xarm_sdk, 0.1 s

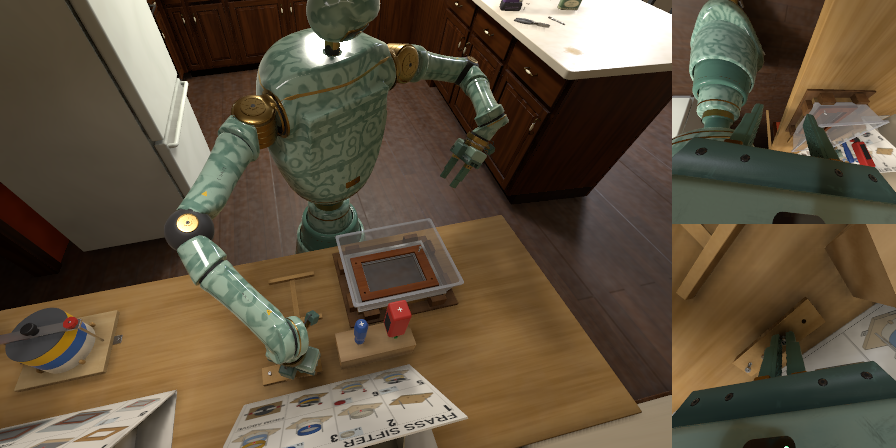R 490 -450 27, -1 0 -100, 81 59 -1, 8. L 341 249 136, -2 -55 -83, 87 -42 26, 57. Base. Camera 721 -485 854, -50 36 -78, 61 79 -2
right.set_servo_cartesian([489.7, -449.8, 26.7, -179.7, -0.4, 125.9])
right.set_gripper_position(60)
left.set_servo_cartesian([341.0, 248.9, 135.6, 162.7, 29.3, 55.5])
left.set_gripper_position(440)
base.move(0.0, 0.0, 0.0)

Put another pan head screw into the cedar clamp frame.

right.set_servo_cartesian([489.6, -450.7, 37.2, -179.7, -0.4, 125.9])
right.set_gripper_position(0)
left.set_servo_cartesian([341.0, 249.0, 135.6, 162.7, 29.3, 55.5])
base.move(0.0, 0.1, 0.0)
